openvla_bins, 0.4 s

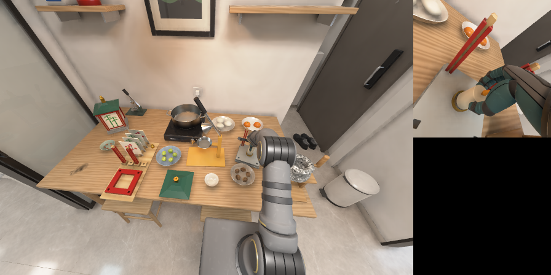R 295 67 897, -2 69 72, 61 -56 56, 29, tips 12 18 105, 20 59 105, 6 60 106. Base. Head 6 46. Camera 788, 0 -70 -72

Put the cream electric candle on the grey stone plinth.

126 130 132 124 133 124 44 128 128 128 128 128 128 128 128 128 128 128 128 128 128
